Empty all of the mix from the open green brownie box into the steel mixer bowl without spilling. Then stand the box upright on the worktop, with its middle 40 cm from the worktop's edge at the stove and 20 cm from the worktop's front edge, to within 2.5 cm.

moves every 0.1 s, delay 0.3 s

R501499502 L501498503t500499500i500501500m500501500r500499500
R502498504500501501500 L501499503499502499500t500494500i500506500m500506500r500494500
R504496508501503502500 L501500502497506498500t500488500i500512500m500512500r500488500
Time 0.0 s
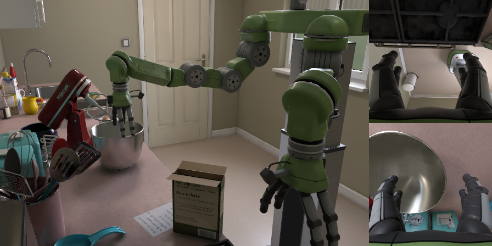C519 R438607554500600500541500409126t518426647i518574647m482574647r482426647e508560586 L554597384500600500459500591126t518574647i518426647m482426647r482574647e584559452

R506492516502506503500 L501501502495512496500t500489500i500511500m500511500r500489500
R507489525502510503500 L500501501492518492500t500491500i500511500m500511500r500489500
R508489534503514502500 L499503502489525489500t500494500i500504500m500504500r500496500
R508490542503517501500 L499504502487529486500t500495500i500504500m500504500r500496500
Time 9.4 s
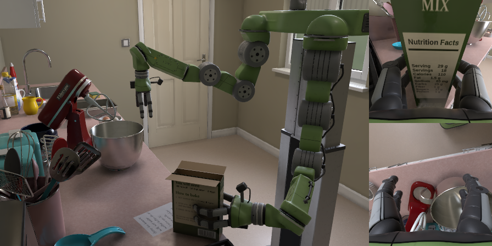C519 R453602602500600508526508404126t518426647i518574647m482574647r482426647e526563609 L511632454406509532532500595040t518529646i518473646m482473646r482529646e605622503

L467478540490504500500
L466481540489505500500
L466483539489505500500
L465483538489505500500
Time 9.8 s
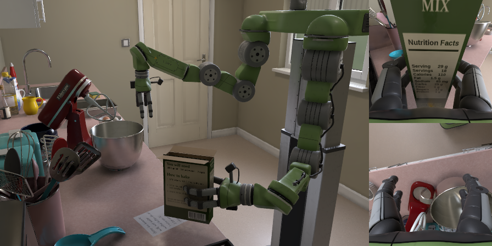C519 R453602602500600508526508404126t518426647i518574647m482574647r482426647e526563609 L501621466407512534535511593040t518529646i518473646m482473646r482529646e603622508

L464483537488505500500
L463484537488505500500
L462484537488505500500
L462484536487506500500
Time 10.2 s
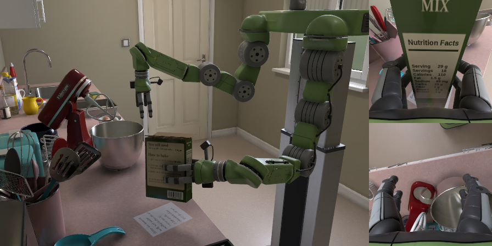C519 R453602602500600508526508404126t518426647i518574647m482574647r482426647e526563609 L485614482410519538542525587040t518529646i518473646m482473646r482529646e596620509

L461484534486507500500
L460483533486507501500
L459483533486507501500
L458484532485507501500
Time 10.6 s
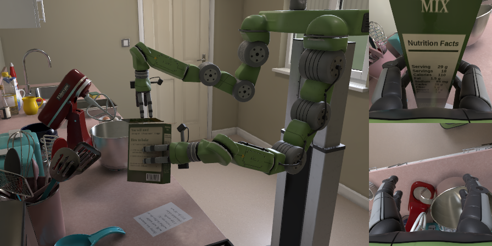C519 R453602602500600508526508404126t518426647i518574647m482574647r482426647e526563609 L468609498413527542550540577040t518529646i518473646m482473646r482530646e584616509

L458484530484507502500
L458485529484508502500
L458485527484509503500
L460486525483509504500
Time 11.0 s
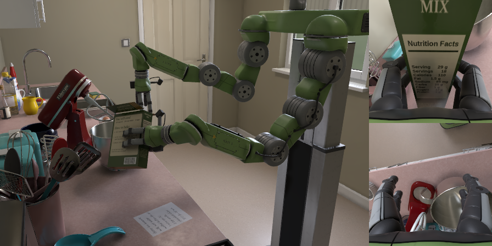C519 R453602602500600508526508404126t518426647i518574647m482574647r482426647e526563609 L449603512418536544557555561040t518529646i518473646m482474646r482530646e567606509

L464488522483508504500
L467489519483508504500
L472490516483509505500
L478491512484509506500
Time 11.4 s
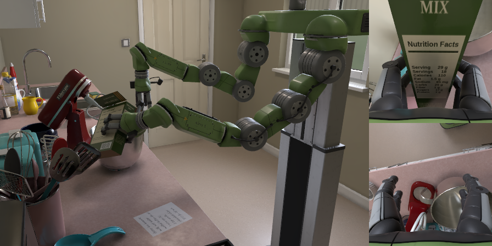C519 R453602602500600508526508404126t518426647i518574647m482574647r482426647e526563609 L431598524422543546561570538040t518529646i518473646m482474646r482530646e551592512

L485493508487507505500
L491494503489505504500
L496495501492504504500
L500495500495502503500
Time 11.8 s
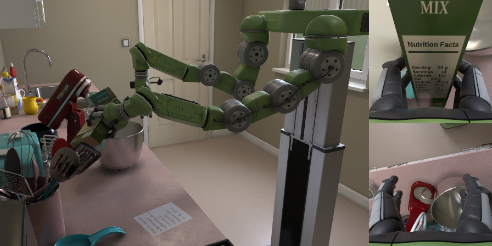C519 R453602602500600508526508404126t518426647i518574647m482574647r482426647e526563609 L418596531425549545559580513040t519529646i518473646m482474646r482530647e541578515

hold
L502497499499500501500
hold
hold
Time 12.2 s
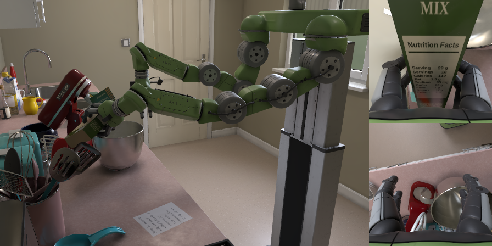C519 R453602602500600508526508404126t518426647i518574647m482574647r482426647e526563609 L416595532425550544557582502040t519529646i518473646m482474646r482530647e539575515

hold
hold
L504496499
L505496499
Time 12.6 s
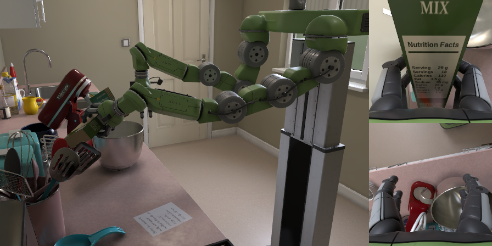C519 R453602602500600508526508404126t518426647i518574647m482574647r482426647e526563609 L416595532425550544556582502040t519529646i518473646m482474646r482530647e539575515

hold
L504497499
hold
hold
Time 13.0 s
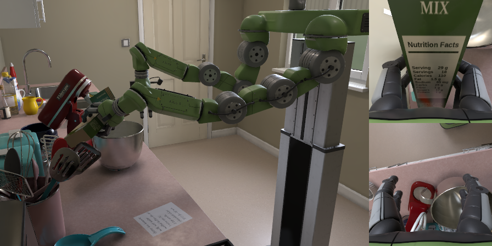C519 R453602602500600508526508404126t518426647i518574647m482574647r482426647e526563609 L416595532425550544556583502040t519529646i518473646m482474646r482530647e539575515

hold
hold
hold
hold
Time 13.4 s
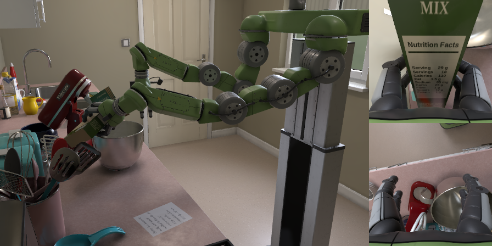C519 R453602602500600508526508404126t518426647i518574647m482574647r482426647e526563609 L416594531425550544556583502040t519529646i518473646m482474646r482530647e539575515

hold
hold
hold
hold
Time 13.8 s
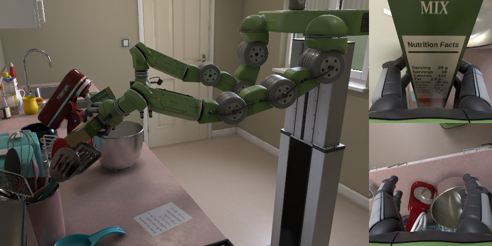C519 R453602602500600508526508404126t518426647i518574647m482574647r482426647e526563609 L416595531425550544556583502040t519529646i518473646m482474646r482530647e539575515

hold
hold
hold
hold
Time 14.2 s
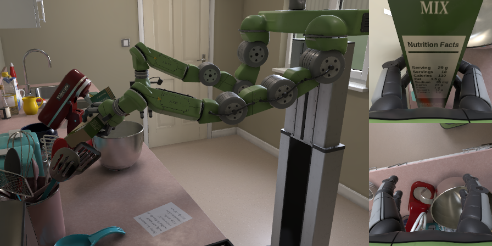C519 R453602602500600508526508404126t518426647i518574647m482574647r482426647e526563609 L416595531425550544556583502040t519529646i518473646m482474646r482530647e539575515

hold
hold
hold
hold
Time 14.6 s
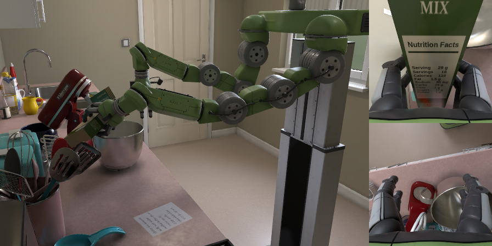C519 R453602602500600508526508404126t518426647i518574647m482574647r482426647e526563609 L416595531425550544556583502040t519529646i518473646m482474646r482530647e539575515

hold
hold
hold
hold
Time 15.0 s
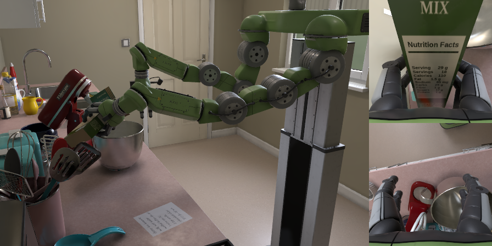C519 R453602602500600508526508404126t518426647i518574647m482574647r482426647e526563609 L416595531425550544556583502040t519529646i518473646m482474646r482530647e539575515

hold
hold
hold
hold
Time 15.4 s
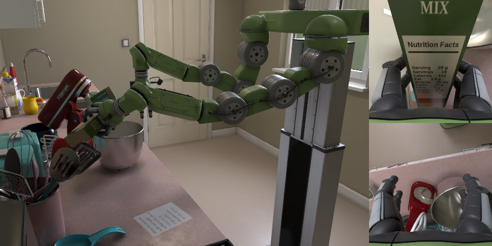C519 R453602602500600508526508404126t518426647i518574647m482574647r482426647e526563609 L416595531425550544556583502040t519529646i518473646m482474646r482530647e539575515

L501497500497502502500
L500496501493504503500
L498494503490506505500
L497492505487508507500
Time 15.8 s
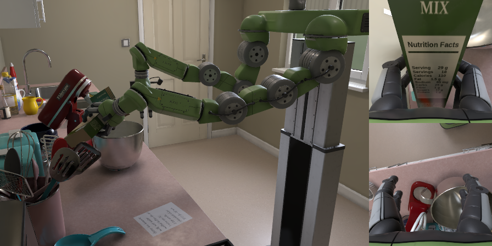C519 R453602602500600508526508404126t518426647i518574647m482574647r482426647e526563609 L416595531425550544556583502040t519529646i518473646m482474646r482530647e539575515

L497491505486509509500
L498490505486509510500
L499489506486509510500
L500489508487509510500
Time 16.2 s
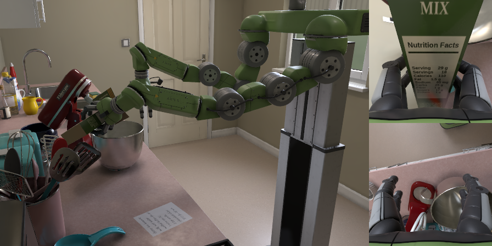C519 R453602602500600508526508404126t518426647i518574647m482574647r482426647e526563609 L414593533426551544549585483040t519529646i518473646m482474646r482530647e537570516

L500488508488508510500
L501488508489507509500
L502488508490507508500
L503489507491507507500
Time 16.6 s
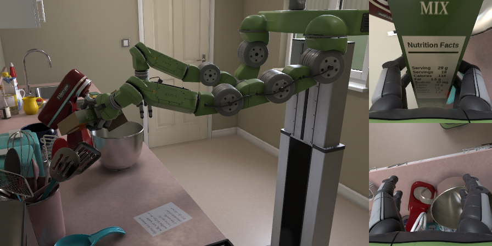C519 R453602602500600508526508404126t518426647i518574647m482574647r482426647e526563609 L412589536425549544533586460040t519529646i518473646m482474646r482530647e536568518

L503490506492506506500
L503491506493505506500
L503491507493505507500
L504491507493505507500
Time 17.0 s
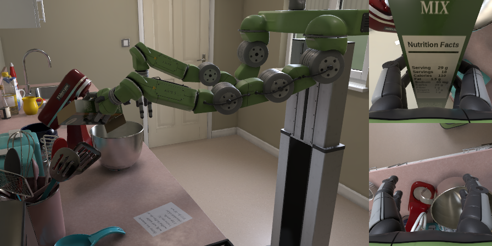C519 R453602602500600508526508404126t518426647i518574647m482574647r482426647e526563609 L411586540424548544519581445040t519529646i518473646m482474646r482530647e536567519

L505491507493505506500
L505492507493506505500
L505491508493506506500
L505491508493505506500
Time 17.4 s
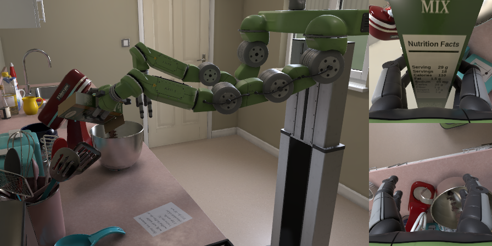C519 R453602602500600508526508404126t518426647i518574647m482574647r482426647e526563609 L411583543424546545508576435040t519529647i518473646m482474646r482530647e536568520

L506493509493505506500
L507493510492506506500
L508495510492506506500
L508494510493505506500
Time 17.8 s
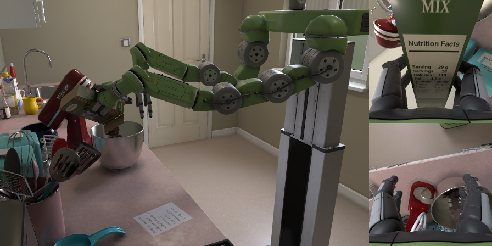C519 R453602602500600508526508404126t518426647i518574647m482574647r482426647e526563609 L412580547424545546496568427040t519529647i518473646m482474646r482530647e536569522

L508494511493505506500
L508494512492506506500
L509495513491507507500
L510495514490508508500
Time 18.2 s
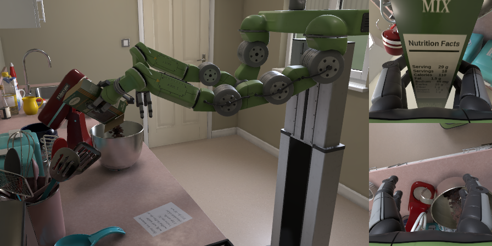C519 R453602602500600508526508404126t518426647i518574647m482574647r482426647e526563609 L414577551424544547484558420040t519529647i518473646m482474646r482530647e537572524

L511496515489508508500
L511494515489508508500
L511495514489508508500
L510495512490507508500
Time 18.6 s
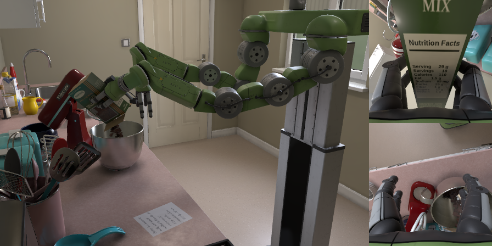C519 R453602602500600508526508404126t518426647i518574647m482574647r482426647e526563609 L418576558424543549470543415040t519529647i518473646m482474646r482530647e539575527

L509498509493506505500
L506498506496504503500
L504498502498502502500
hold
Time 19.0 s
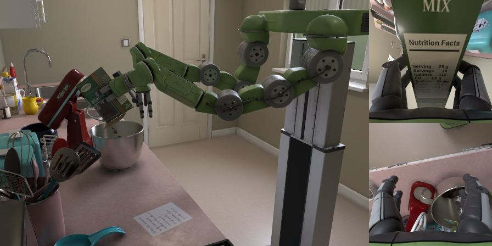C519 R453602602500600508526508404126t518426647i518574647m482574647r482426647e526563609 L421574564425543550457525414040t519529647i518473646m482474646r482530647e540577529

hold
hold
hold
L501499499
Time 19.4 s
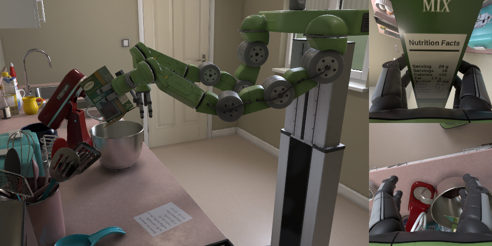C519 R453602602500600508526508404126t518426647i518574647m482574647r482426647e526563609 L422574565425543551454522414040t519529647i518473646m482474646r482530647e540578530

L501500499
hold
hold
hold
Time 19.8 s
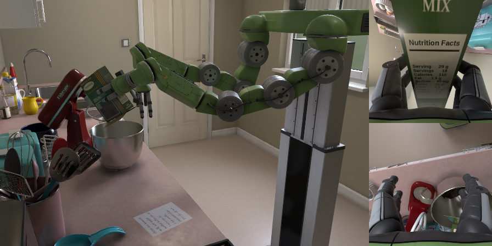C519 R453602602500600508526508404126t518426647i518574647m482574647r482426647e526563609 L422574565425543551454522414040t519529647i518473646m482474646r482530647e540578529

L501499497502498498500
L499500494505496496500
L495501488509493494500
L491503482513490491500
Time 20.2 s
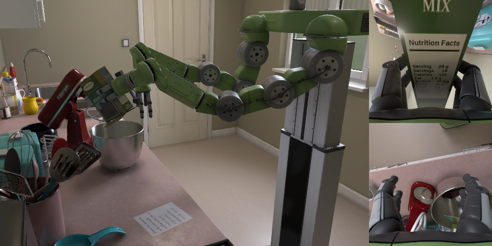C519 R453602602500600508526508404126t518426647i518574647m482574647r482426647e526563609 L422574564425543551455524414040t519529647i518473646m482474646r482530647e540577529

L488505476517488488500
L487508472519487486500
L489508471520486485500
L491509471520485485500
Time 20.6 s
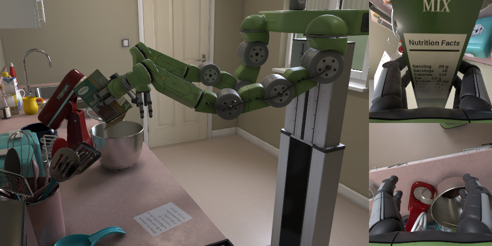C519 R453602602500600508526508404126t518426647i518574647m482574647r482426647e526563609 L417576557424544549471545415040t519529647i518473646m482474646r482530647e538574526

L494512475520485486500
L497513477520485486500
L500516480519486486500
L503516481519486486500
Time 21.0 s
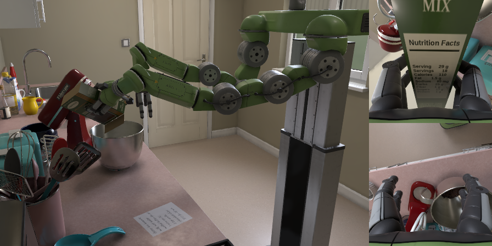C519 R453602602500600508526508404126t518426647i518574647m482574647r482426647e526563609 L412581545424546546501572431040t519529647i518473646m482474646r482530647e536568521

L506516484520485485500
L507514486520485485500
L509511487520486486500
L511509489520486487500
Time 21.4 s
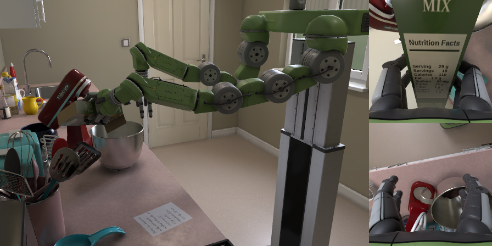C519 R453602602500600508526508404126t518426647i518574647m482574647r482426647e526563609 L412589537425549544531585458040t519529647i518473646m482474646r482530647e536568518

L513505491522486488500
L515502492523486489500
L518499493524487490500
L521497494524488492500
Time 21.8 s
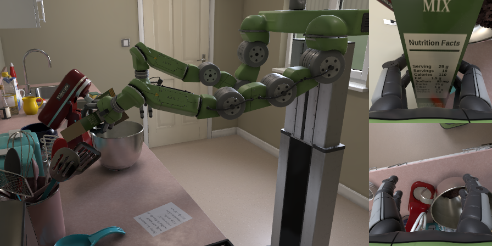C519 R453602602500600508526508404126t518426647i518574647m482574647r482426647e526563609 L416593532425550543554584495040t518529647i518473646m482474646r482530647e539573516

L524496493525490493500
L525496492526490493500
L525497491527491494500
L525499490528493495500
